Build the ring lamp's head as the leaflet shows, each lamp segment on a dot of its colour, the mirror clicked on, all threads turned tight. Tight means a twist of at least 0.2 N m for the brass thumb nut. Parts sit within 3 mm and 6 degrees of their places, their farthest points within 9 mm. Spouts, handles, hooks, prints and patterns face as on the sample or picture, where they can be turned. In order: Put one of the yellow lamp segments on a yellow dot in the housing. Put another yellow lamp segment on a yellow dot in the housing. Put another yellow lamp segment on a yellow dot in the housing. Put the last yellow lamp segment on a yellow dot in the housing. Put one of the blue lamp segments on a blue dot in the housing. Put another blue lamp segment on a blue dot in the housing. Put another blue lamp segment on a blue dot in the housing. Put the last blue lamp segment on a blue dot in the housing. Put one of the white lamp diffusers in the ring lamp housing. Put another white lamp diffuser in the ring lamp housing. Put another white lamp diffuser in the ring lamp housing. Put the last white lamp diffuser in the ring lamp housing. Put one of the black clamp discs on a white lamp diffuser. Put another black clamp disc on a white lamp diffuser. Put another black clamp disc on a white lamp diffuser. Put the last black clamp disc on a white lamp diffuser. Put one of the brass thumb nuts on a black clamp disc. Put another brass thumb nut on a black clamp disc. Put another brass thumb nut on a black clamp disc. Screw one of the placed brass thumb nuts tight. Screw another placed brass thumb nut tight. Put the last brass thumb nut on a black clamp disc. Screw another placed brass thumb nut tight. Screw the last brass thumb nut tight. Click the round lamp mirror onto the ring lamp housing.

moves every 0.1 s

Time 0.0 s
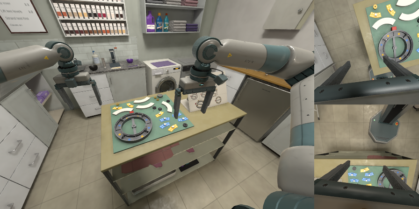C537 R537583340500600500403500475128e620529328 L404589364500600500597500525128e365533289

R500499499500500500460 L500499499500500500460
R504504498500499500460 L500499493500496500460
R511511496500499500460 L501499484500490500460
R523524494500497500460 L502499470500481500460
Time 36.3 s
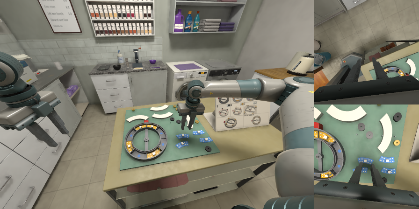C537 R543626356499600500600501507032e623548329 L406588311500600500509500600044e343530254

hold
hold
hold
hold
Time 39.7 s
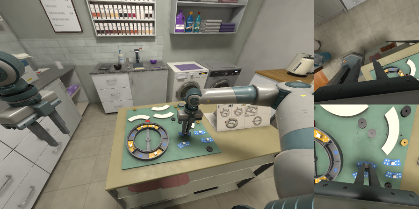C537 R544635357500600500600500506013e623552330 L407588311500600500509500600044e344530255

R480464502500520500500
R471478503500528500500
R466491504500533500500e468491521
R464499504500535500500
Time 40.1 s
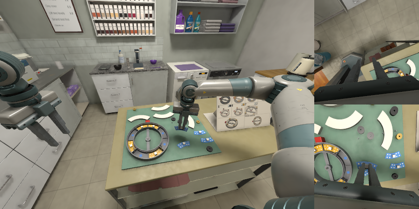C537 R535626358500600500597500478013e617548335 L407588311500600500509500600044e344530255

R463502504500535500500
R463503504500536500500
R463504504500536500500
R463504504501536500500
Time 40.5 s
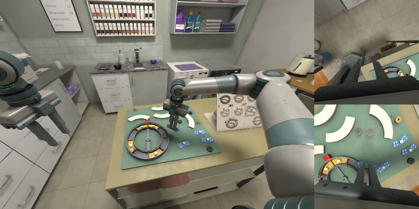C537 R522627360500600500579500439013e605547342 L407588311500600500509500600044e344530255

R464504504501535500500
R469503503501531501500
R475502502500525501500e474500510
R485501501500515501500
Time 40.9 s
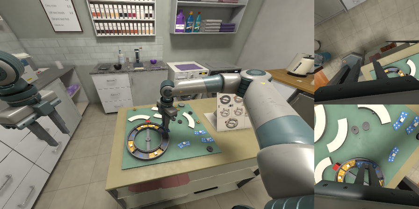C537 R511628361500600500551500414013e594548347 L407588311500600500509500600044e344530255

hold
hold
hold
hold
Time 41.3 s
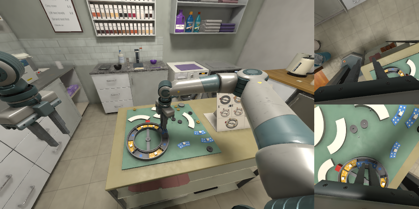C537 R509629361500600500546500411013e592548347 L407588311500600500509500600044e344530255

R501507499
R501515499
R501522499
R501524500500501500500
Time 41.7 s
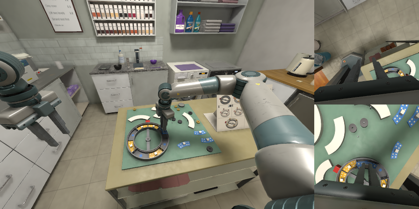C537 R509633361500600500546500411013e592550348 L407588311500600500509500600044e344530255

R501522500
R501519499
R500515499
R500513499
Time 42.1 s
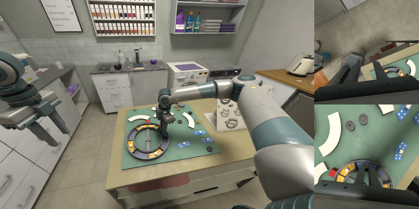C537 R509640361500600500545500411013e592554348 L407588311500600500509500600044e344530255

R500509499
hold
hold
hold
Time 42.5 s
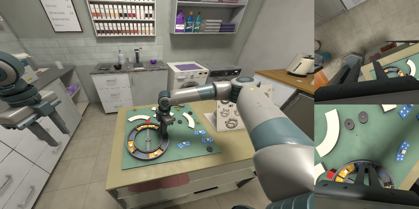C537 R509643361500600500545500411013e591556348 L407588311500600500509500600044e344530255

R501498499500500500511
R501496499
R501488500
R501479499500499500500
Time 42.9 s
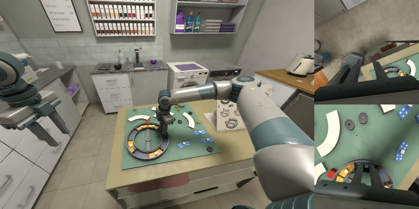C537 R509641361500600500545500411024e591555348 L407588311500600500509500600044e344530255

R504466499500498500500e502479498
R509458499500494500500
R525463500500485500500
R542475500500475500500
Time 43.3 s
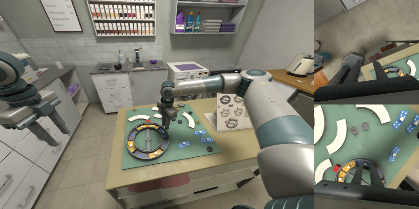C537 R514628362500600500555500416024e596548346 L407588311500600500509500600044e344530255

R555489500500468500500
R560497501500464500508
R561501501500463500500
R560502501500463500500e547504470
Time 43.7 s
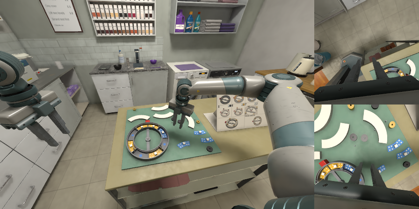C537 R534627362499600500584500446032e613548337 L407588311500600500509500600044e344530255

R560502501500463499500
R560503501500463499500
R560508500500465499500
R558514500500468500500
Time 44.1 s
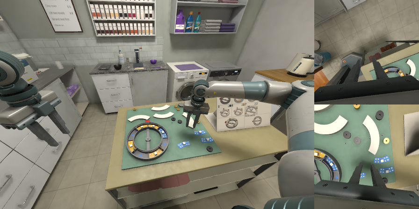C537 R555629363500600500599500486032e628550326 L407588311500600500509500600044e344530255

R552522500500473500500
R544526500500479500500
R532525500500485500500
R523519500501491499500e508504490
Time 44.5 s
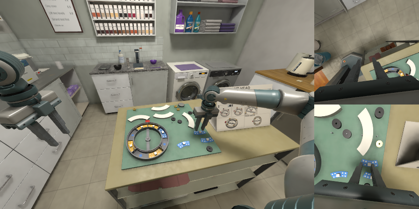C537 R569638363499600500599501510032e638555316 L407588311500600500509500600044e344530255

R512511499501495499500
hold
R501500499500499500500
hold
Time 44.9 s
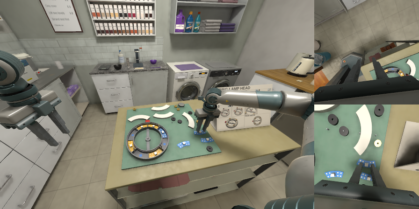C537 R571640363500600500599500514032e639555314 L407588311500600500509500600044e344530255

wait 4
R499498499
hold
hold
hold
R500504498
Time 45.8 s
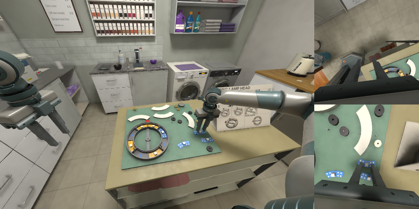C537 R571639363500600500599500514032e639555315 L407588311500600500509500600044e344530255

R500508498500501500500
R500511498
R499510499
hold
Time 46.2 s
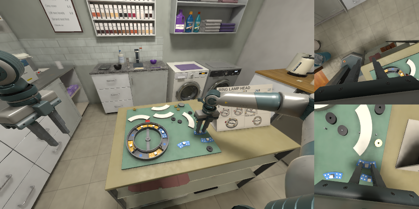C537 R571643363500600500599500513032e639556315 L407588311500600500509500600044e344530255

R500503499500500500478
hold
hold
hold
R500498499
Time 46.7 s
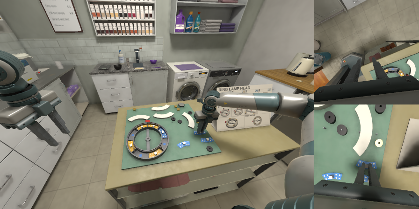C537 R571644363500600500599500513013e639556315 L407588311500600500509500600044e344530255

R500489499500500500497
R500478499500500500506
R498463498501499500500
R493455496500497500500
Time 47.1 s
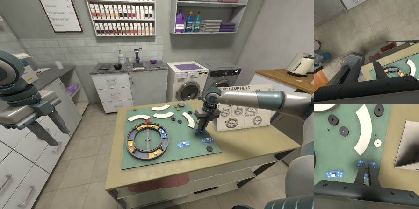C537 R571638363500600500599500513013e639555314 L407588311500600500509500600044e344530255

R478457491500488500500
R461466485500479500500e480483521
R444482480500470499500e471488532
R435493477500466500500e462490538
